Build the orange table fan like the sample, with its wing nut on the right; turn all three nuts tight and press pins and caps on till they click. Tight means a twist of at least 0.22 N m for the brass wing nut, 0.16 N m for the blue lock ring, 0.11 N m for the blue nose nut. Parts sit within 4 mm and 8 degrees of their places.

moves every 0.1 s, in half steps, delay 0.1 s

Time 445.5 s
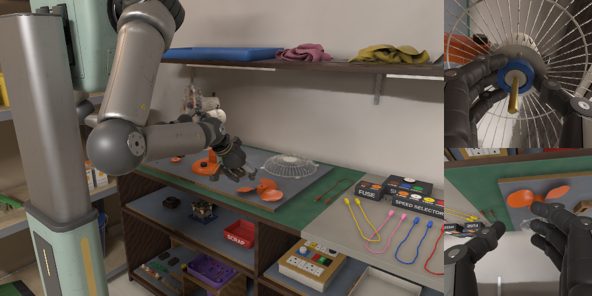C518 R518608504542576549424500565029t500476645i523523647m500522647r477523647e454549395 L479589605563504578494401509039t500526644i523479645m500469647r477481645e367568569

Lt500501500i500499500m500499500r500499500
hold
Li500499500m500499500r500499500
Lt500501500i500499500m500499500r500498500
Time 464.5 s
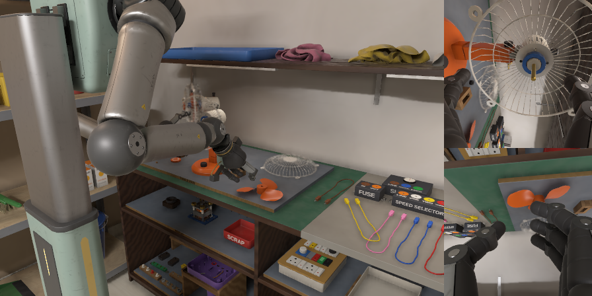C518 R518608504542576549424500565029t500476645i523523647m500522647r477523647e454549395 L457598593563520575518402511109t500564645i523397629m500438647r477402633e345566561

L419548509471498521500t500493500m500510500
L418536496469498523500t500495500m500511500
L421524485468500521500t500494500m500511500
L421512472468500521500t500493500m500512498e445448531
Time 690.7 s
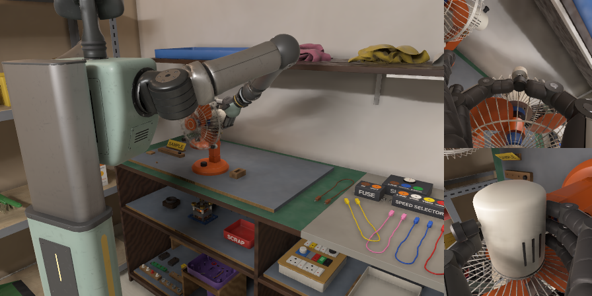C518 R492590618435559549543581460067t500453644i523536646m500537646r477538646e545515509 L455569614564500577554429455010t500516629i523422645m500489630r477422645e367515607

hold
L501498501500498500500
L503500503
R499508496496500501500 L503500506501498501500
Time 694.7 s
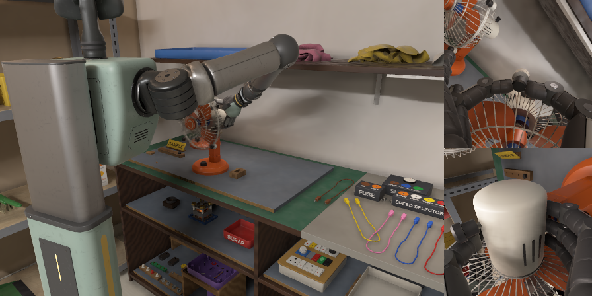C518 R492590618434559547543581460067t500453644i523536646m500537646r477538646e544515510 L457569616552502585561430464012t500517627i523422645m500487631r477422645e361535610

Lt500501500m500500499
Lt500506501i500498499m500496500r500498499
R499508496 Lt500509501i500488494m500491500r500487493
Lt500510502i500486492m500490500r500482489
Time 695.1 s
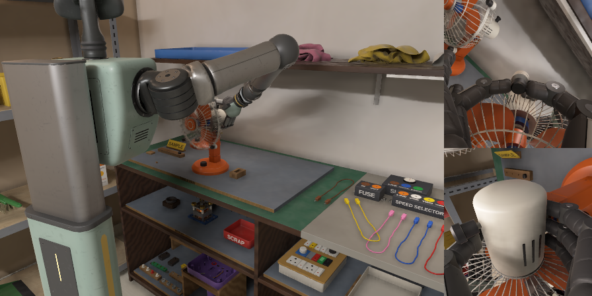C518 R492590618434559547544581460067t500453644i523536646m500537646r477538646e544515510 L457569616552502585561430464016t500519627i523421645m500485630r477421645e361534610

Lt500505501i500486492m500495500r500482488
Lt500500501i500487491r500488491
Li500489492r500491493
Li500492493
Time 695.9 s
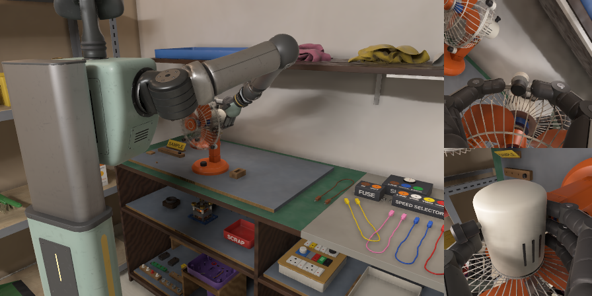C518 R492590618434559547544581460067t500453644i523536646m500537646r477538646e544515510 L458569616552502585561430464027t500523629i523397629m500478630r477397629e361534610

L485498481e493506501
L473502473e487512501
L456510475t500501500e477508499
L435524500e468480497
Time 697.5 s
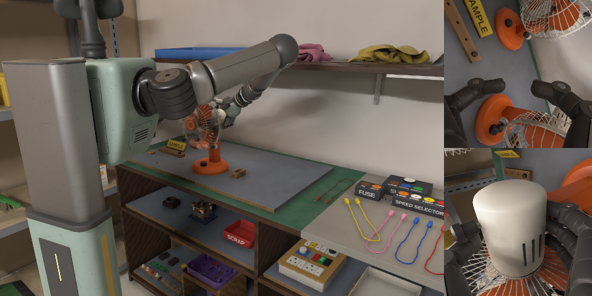C518 R491590618434559547544581461067t500453644i523536646m500537646r477538646e544515510 L434591634542559569564427524027t500524629i523397629m500478630r477397629e334535605

L490534542454482506500
L491532541454482509500
L492534542454480509500e545488513
L492536542456480511500e552474512
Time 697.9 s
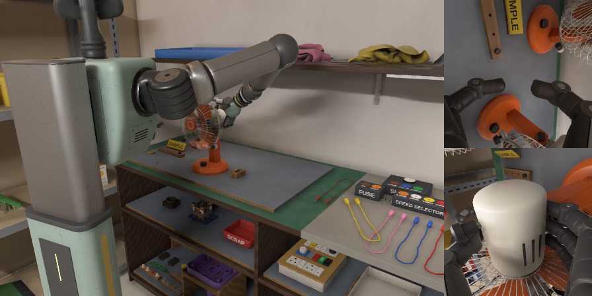C518 R491590618434559547544581461067t500453644i523536646m500537646r477538646e544515510 L432598642532579553563441551027t500524629i523397629m500478630r477397629e337534607

L491536541457478512500e562464511
L490534542458476514500e575464510
L490534542458476517500e594468508
L491536543460476518500e613478505
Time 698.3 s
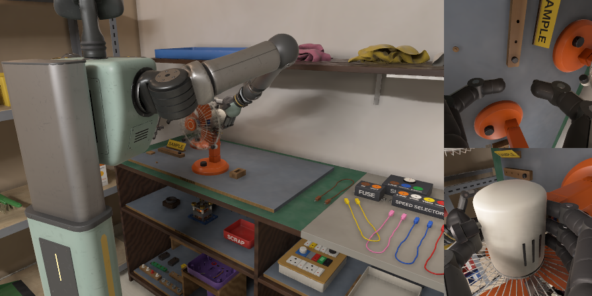C518 R491590618434559547544581461067t500453644i523536646m500537646r477538646e544515510 L430608652515596524555471579027t500524629i523397629m500478630r477397629e355526609

L503540536467478517500e626490499
L516546523472482514500e635508490
L539552507483488511500e627524484
L561560493493492504500
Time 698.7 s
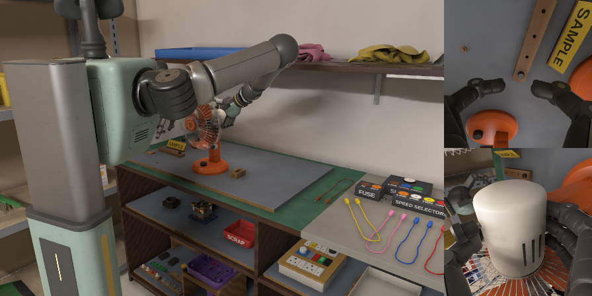C518 R492590618434559547544581461067t500453644i523536646m500537646r477538646e544515510 L432618658501600501544498590027t500524629i523397629m500478630r477397629e382526607

L560558483
L549548482
L526526490501500501500
L507510493
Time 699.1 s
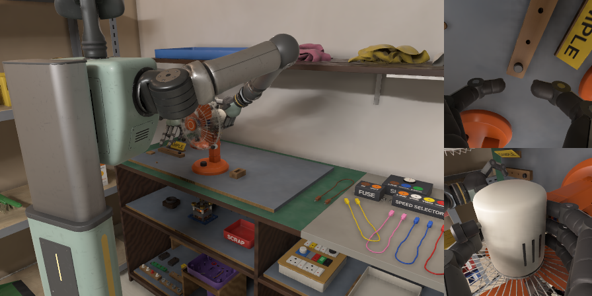C518 R492590618434559547544581461067t500453644i523536646m500537646r477538646e544515510 L443628656500600499542500591027t500524629i523397629m500478630r477397629e393533605

hold
hold
hold
hold
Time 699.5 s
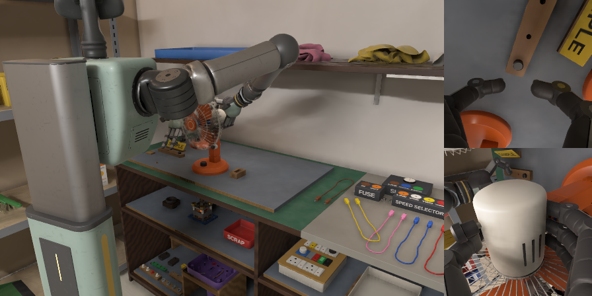C518 R492590618434559547544581461067t500453644i523536646m500537646r477538646e544515510 L444630655499600500542501591027t500524629i523397629m500478630r477397629e395534604

L499510499
L497524497
L499540496499502499500
L499548496
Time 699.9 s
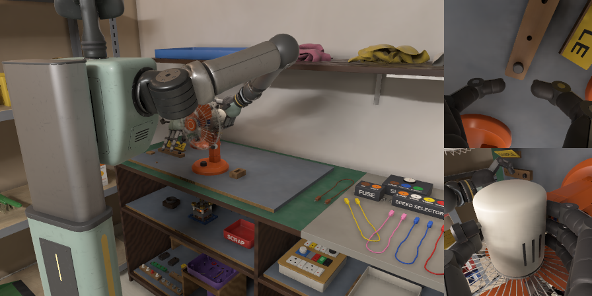C518 R492590618434559547544581461067t500453644i523536646m500537646r477538646e544515510 L444634655500600499543501590027t500524629i523397629m500478630r477397629e396538604

L499544496
L496532498
L496518498
Rt500549486i500477495m500475493 L497510497
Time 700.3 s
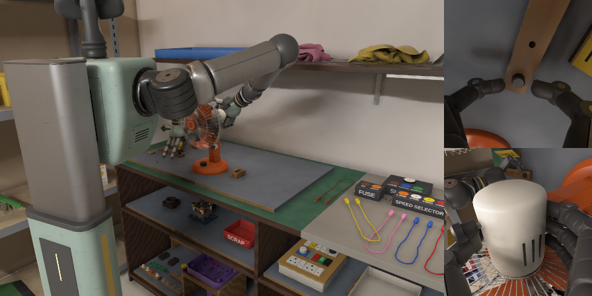C518 R492590618434559547544581461067t500453644i523536646m500537646r477538646e544515510 L444642655500600499543501590027t500524629i523397629m500478630r477397629e398543603

hold
hold
Lt500498500m500501500
L497500497t500495500m500504500
hold
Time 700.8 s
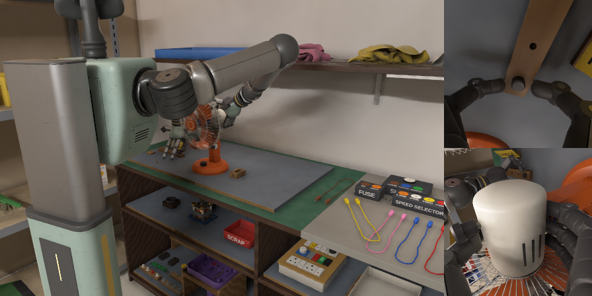C518 R492590618434559547544581461067t500453644i523536646m500537646r477538646e544515510 L444643655500600499543501590025t500522629i523397629m500479630r477397629e398543603

Lt500496500m500504500
Lt500497500m500504500
Lt500497500m500504500
Lt500497500m500504500
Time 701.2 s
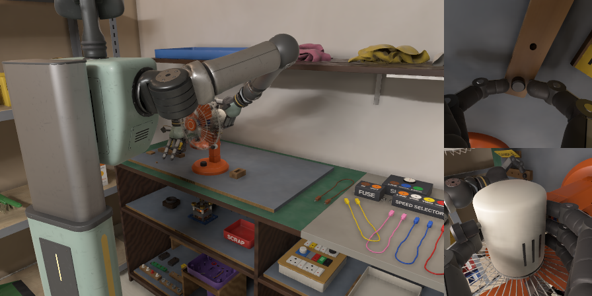C518 R492590618434559547544581461067t500453644i523536646m500537646r477538646e544515510 L444643655500600499543501590017t500519629i523397629m500484630r477397629e398543603

Lt500497500m500504501
Lt500496500m500504501
L497498497t500498498m500504498
Lt500493495i500503503m500513491r500503503
Lt500488491i500506505m500521484r500506505
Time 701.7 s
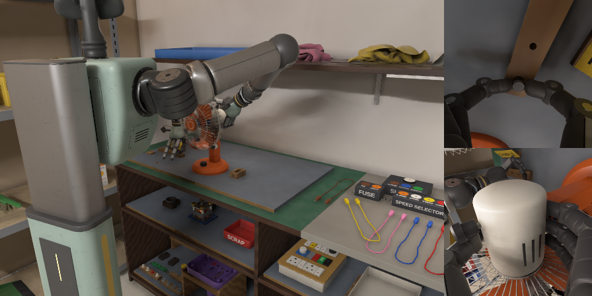C518 R492590618434559547544581461067t500453644i523536646m500537646r477538646e544515510 L444643655500600499543501590012t500516630i523397629m500486631r477397629e398543603

Lt500487491i500508506m500521485r500506505
Lt500486492i500507505m500522486r500506505
Li500506505m500523485r500506505
Li500507504r500506505
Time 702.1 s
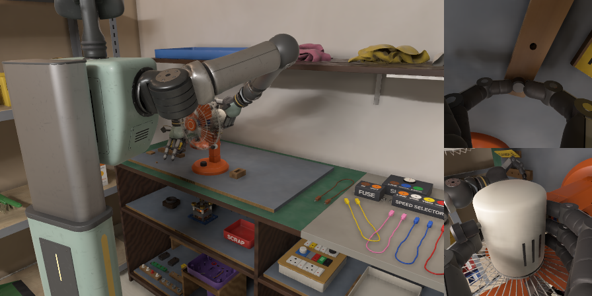C518 R492590618434559547544581461067t500453644i523536646m500537646r477538646e544515510 L444643655500600499543501590010t500515628i523406636m500487630r477404635e398543603

Li500507504r500506504
Li500504503r500504503
hold
Lr500504502
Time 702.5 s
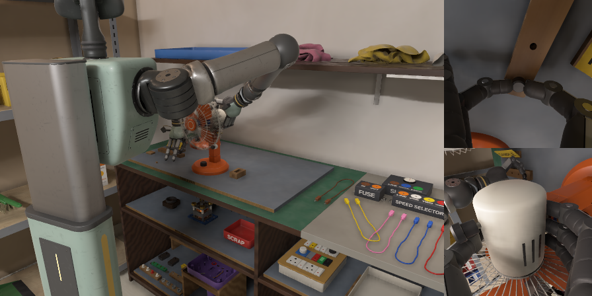C518 R492590618434559547544581461067t500453644i523536646m500537646r477538646e544515510 L444643655500600499543501590010t500515628i523414642m500488630r477410639e398543603

L496498496r500501501
hold
Lr500502501
Lr500502501
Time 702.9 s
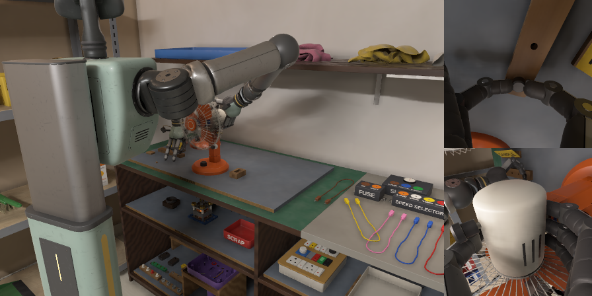C518 R492590618434559547544581461067t500453644i523536646m500537646r477538646e544515510 L444643655500600499543501590010t500515628i523411640m500488630r477413641e397543603

hold
R499506496 Lr500502501
R497500497499500501500
R497498497500500500500
R496498498500500500500 Lm500523484r500503501
hold
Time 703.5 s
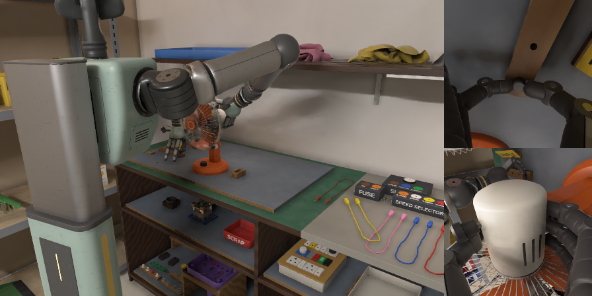C518 R491590618434559547544581461067t500453644i523536646m500537646r477538646e545515510 L444643655500600499543501590010t500515628i523411640m500488630r477417643e397543603

hold
Lr500504502
Rt500526497i500488499m500487498r500487498
Rt500499500i500499500m500499500r500499500
Ri500501500m500501500r500501500
hold
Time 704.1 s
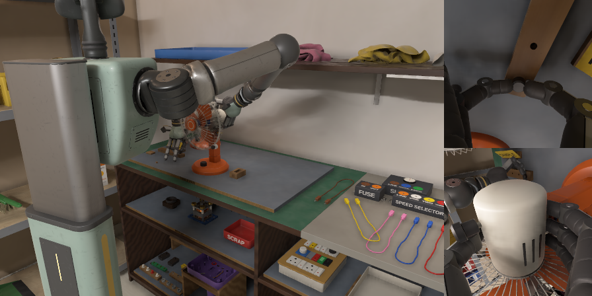C518 R491590618434559547544581461068t500452644i523537646m500538646r477539646e544515510 L444643655500600499543501590010t500515628i523411640m500488630r477421645e397543603

Rt500501500i500501500m500501500r500501500
R499498499t500499500i500501500m500501500
Rt500496500i500505500m500505500r500505500
Rt500492500i500513500m500513500r500512500
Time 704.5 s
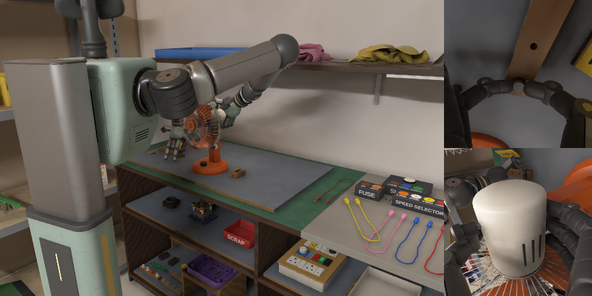C518 R491590618434559547544581461072t500450644i523538646m500540646r477541646e544515510 L444643655500600499543501590010t500515628i523411640m500488630r477421645e397543603

Rt500488500i500515500m500514500r500514500
Rt500486499i500514500m500512500r500512500 L497498497
Rt500488499i500508500m500507500
Rt500497500
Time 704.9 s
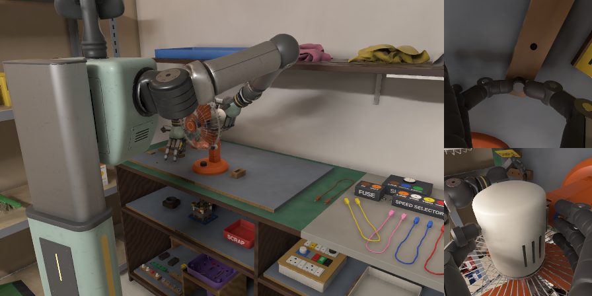C518 R491590618434559547544581461097t500438644i523553646m500553646r477555647e545515510 L444643655500600499543501590010t500515628i523411640m500488630r477421645e398543603

Rt500503501r500501500
Rt500506501m500504500
hold
Rt500504500
Rm500505500
hold
Rm500506500
hold
Rm500507499
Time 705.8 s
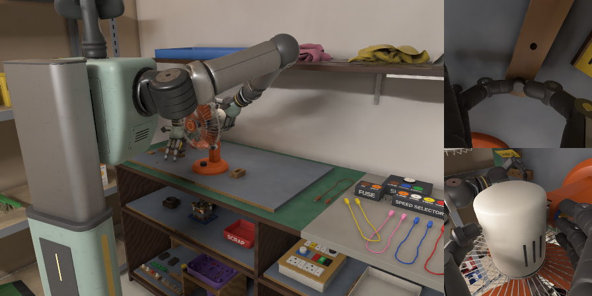C518 R491589618434559547544581461094t500442645i523555646m500554647r477556646e544515510 L444643655500600499543501590010t500515628i523411640m500488630r477421645e398543603

R502498496 L497496497
R506492492m500508499 L497492497
R516482485m500506499 L497482497
R528470477m500499500 L496474496
R538468468499500499500m500496500 L494468497
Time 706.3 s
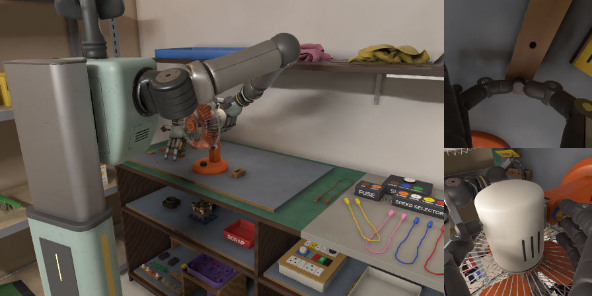C518 R494587616434559547544581461100t500443645i523555646m500560646r477556646e546513506 L445640655500600499543501590010t500515628i523411640m500488630r477421645e397541603

R547476462498500491500 L494464497
R553492454495498483500 L497460497
R556514446490496471500 L497458494
R559528438487494468500 L497466497
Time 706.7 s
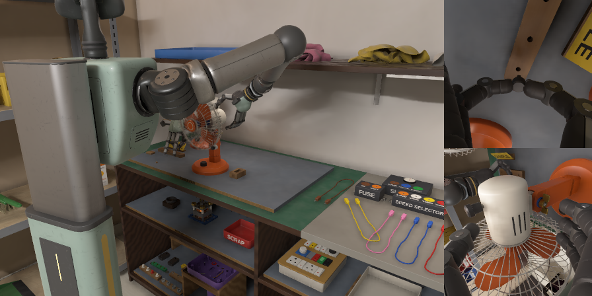C518 R504584608438564546549577460096t500443645i523556646m500557646r477556646e547508499 L444634655500600499543501590010t500515628i523411640m500488630r477421645e395537604

R561532431489494470500 L496484498t500487493m500523483r500501500
R564534425490496474500e499480469
R566532418492498483500e508492458
R563530412494498487500e508494452 L496498496
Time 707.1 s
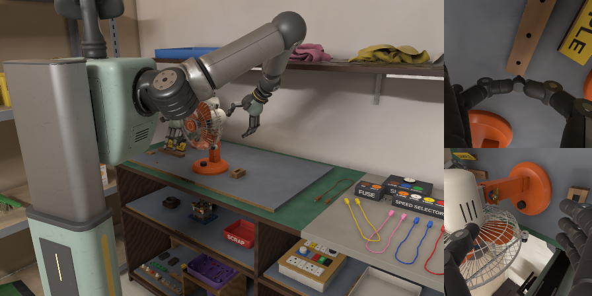C518 R520592592453580537567560456096t500443645i523556646m500557646r477556646e546500489 L444630655500600499543501590010t500515628i523411640m500488630r477422645e395535604

R555528409494496484500e504490453
R548526407491496478500
R541526406487494471500
R536526403483492464500
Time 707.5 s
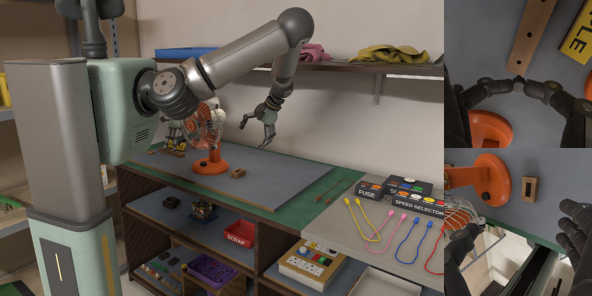C518 R531598574461586533573551455096t500443645i523556646m500557646r477556646e546498480 L445630655500600499543501590010t500515628i523411640m500488630r477422645e394534604

R533524402481492461500
R531524401479492459500
R530526399478490461500
R528524412480492467500e490486498
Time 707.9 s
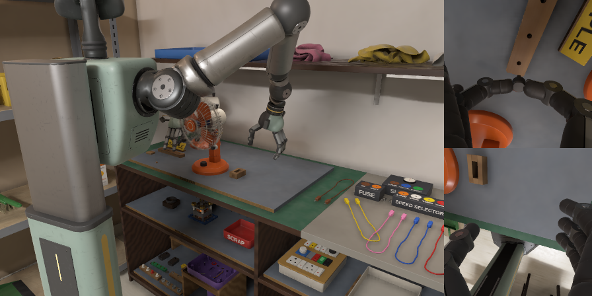C518 R540605550488598518587519455096t500443645i523556646m500557646r477556646e540488475 L444630655500600499543501590010t500515628i523411640m500488630r477422645e394535604

R521518432484494474500e500502497
R513510458489496483500e501500504
R504502483
hold
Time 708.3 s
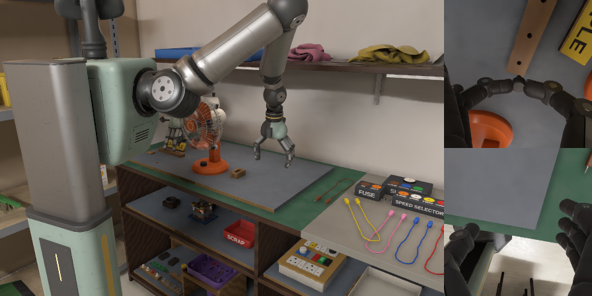C518 R545608537504600508590500457096t500443645i523556646m500557646r477556646e540487473 L444629655500600499543501590010t500515628i523411640m500488630r477422645e395534604

hold
hold
B498499505
B491497518
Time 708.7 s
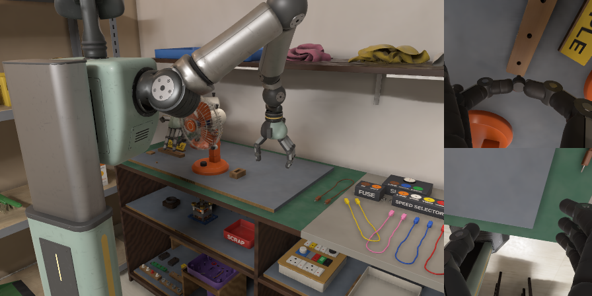C518 R545608537504600507590500457096t500443645i523556646m500557646r477556646e540487474 L444630655500600499543501590010t500515628i523411640m500488630r477422645e395534604

B482494536
B474490551
R493494493 B471489559
B471489559
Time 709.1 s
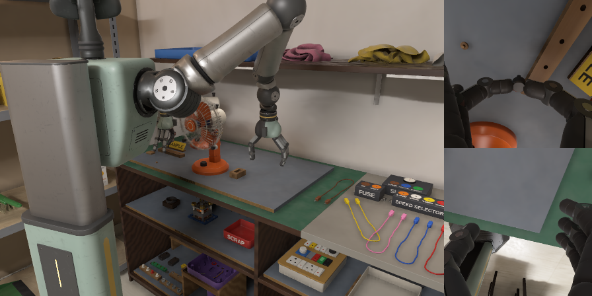C518 R537608544503600508595500468096t500443645i523556646m500557646r477556646e539487481 L423630649500600499532501595010t500515628i523411640m500488630r477422645e376534591

B475491551
B482493536
L501502501 B491497518
hold
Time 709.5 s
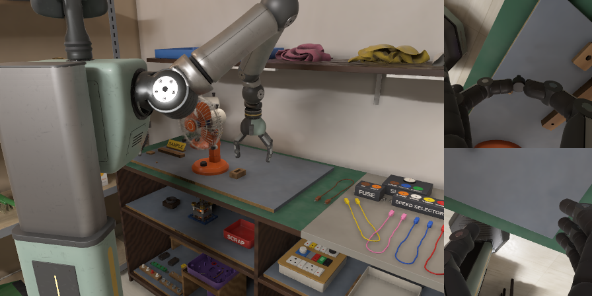C518 R527608550502600508598500481096t500443645i523556646m500557646r477556646e538487488 L401629639500600499520501598010t500515628i523411640m500488630r477422645e365535579

hold
hold
hold
hold
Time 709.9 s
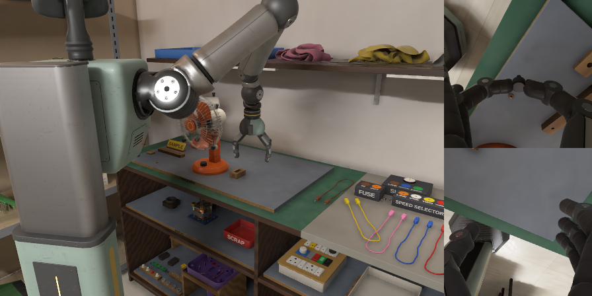C518 R527609551502600508598500481096t500443645i523556646m500557646r477556646e538487488 L400630640500600499519501598010t500515628i523411640m500488630r477422645e364535578

hold
Lm500523482
hold
hold
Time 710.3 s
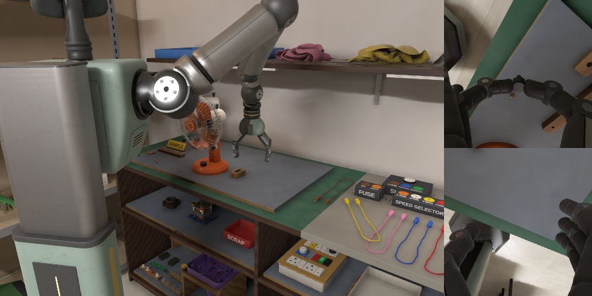C518 R527608551502600508598500481096t500443645i523556646m500557646r477556646e538487488 L400630639500600499519501598010t500515628i523411640m500488630r477422645e364535578

R498490518504504504500i500498500m500498500r500499500 L505494490504512496500
R495480542507508510500t500502500r500498500 L512486481512526492500
R495470569509512516500t500510501i500494501m500494501r500494501 L521478473519542488500
R494464592510518520500t500501500i500499500m500498500r500499500 L528474466525556486500
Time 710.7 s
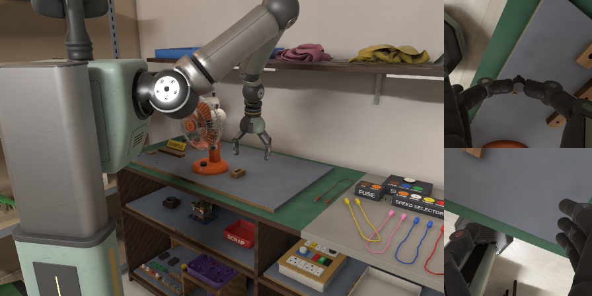C518 R527606557497599511597506478094t500443645i523554646m500555646r477555646e539489489 L402628637504600505531495595010t500515628i523411640m500488630r477422645e353530578

R497460603512520525500 L534472463529560487500
R497460603513518526500t500497500i500502500m500501500r500501500 L536472462532560490500
R495454589514520528500 L537472461534560493500
R487446572513522529500 L536472462536558495500
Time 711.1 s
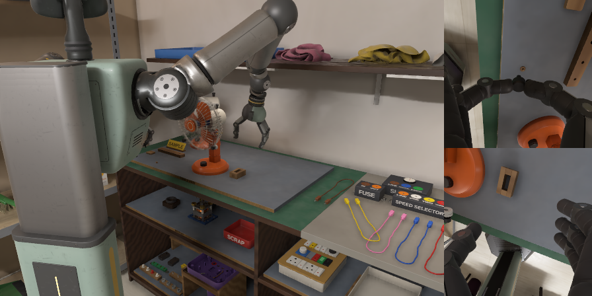C518 R526598580481596521590525466091t500445645i523553647m500554647r477554647e540493494 L410622630518596522567472568010t500515628i523411640m500488630r477422645e338524576

R469442555511520530500 L533472462536556497500
R450444549509518530500 L533472462540556499500
R437454555509516527500 L534474463542554502500e481480491
R429464568506514524500 L533476465542550505500e489484494
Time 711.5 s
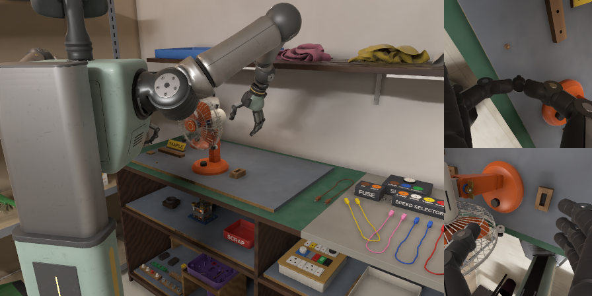C518 R520587591466589531578545457092t500444645i523554647m500554647r477554647e542496494 L417617623530588536586458530010t500515628i523411640m500488630r477422645e331522574

R424470574506514524500 L533476465545548508500e493490495
R426470573505512523500 L533476465546548509500
R441474557505510520500 L534474463549546512500
R457480539504508513500 L534472463550544514500
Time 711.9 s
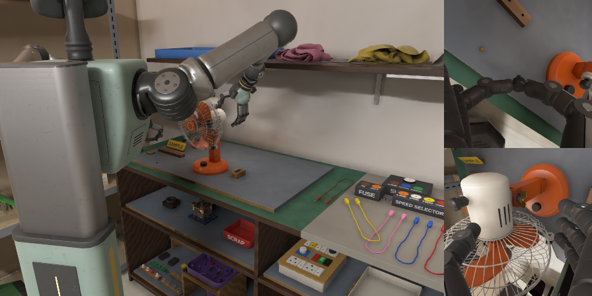C518 R502580609453580538563560451092t500444645i523554647m500554647r477554647e540500504 L426611616544574552590463477010t500515628i523411640m500488630r477422645e330518573

R478490517502504509500 L537474461552540515500e504512504
L537474463553538517500e504526507
L537474463554534518500e517518509
L539472462554530518500e536502510
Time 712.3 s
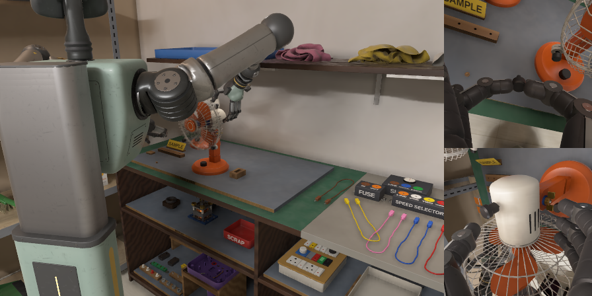C518 R498578613450577541558564450092t500444645i523554647m500554647r477554647e539501506 L434606609552559562582485445010t500515628i523411640m500488630r477422645e330520573

L543466458547524516500
L552458456538520514500
L560450450526514511500e572476505
L566444448520508507500e569498507
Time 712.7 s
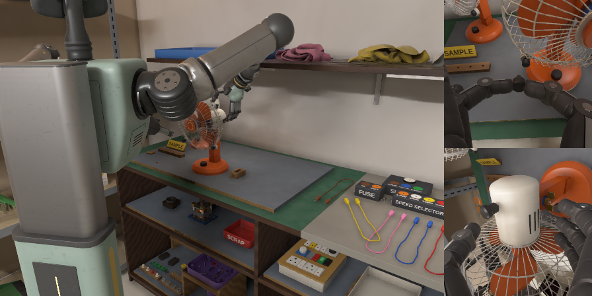C518 R498578613450577541558564450092t500444645i523554647m500554647r477554647e540501506 L445597599559542569569520430010t500515628i523411640m500488630r477422645e344516575

L568442446514504503500
L565442449508502503500
L563440450506502503500e593540507
L566438448507502502500e622494489
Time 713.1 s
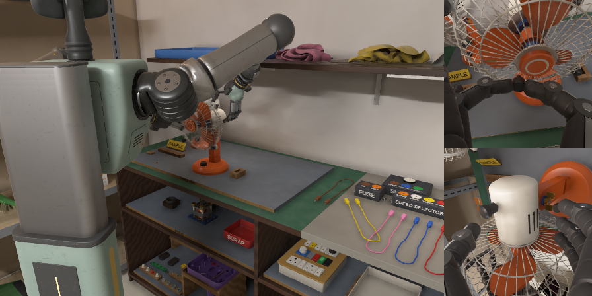C518 R498578613450577541558564450092t500444645i523554647m500554647r477554647e540501506 L460585588560538571565528430010t500515628i523411640m500488630r477422645e360525577

L572434445510502502500e638436464
L570436447513502505500e625432453
L563444456518504508500e598450453
L551460470524506511500e573462458
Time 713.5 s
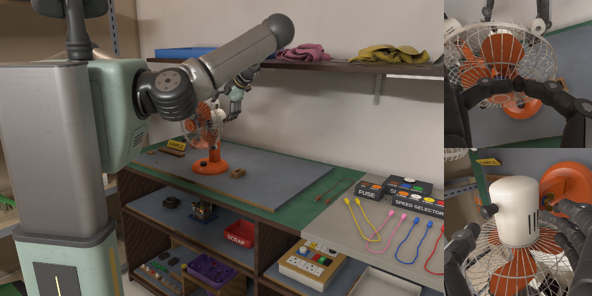C518 R499578613450576541558564450092t500444645i523554647m500554647r477554647e540501506 L474573579561534571563533430010t500515628i523411640m500488630r477422645e381515571

L539472489535508514500
L527486505546510520500
L520498516554510524500
L516504523558508525500
